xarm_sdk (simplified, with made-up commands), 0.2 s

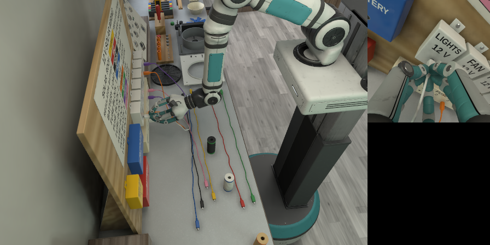R 666 19 246, 94 0 -35, -10 -95 -29, 8, tips 0 -12 146, 12 -4 146, 6 9 146, -8 10 146, -12 -4 146. Base. Camera 561 767 1059, -1 -65 -76, -100 8 -5
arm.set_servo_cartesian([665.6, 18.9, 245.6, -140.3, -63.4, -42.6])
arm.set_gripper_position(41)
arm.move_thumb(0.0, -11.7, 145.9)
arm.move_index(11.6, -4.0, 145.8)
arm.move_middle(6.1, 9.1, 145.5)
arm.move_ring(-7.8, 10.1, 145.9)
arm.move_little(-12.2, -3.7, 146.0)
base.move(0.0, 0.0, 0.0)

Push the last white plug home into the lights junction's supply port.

arm.set_servo_cartesian([676.7, 18.8, 247.3, -140.1, -63.5, -42.8])
arm.set_gripper_position(0)
arm.move_thumb(0.0, -7.4, 143.4)
arm.move_index(5.1, -1.8, 142.4)
arm.move_middle(2.2, 3.8, 142.4)
arm.move_ring(-3.4, 4.7, 142.2)
arm.move_little(-4.9, -1.5, 142.2)
base.move(-0.2, 0.0, 0.0)
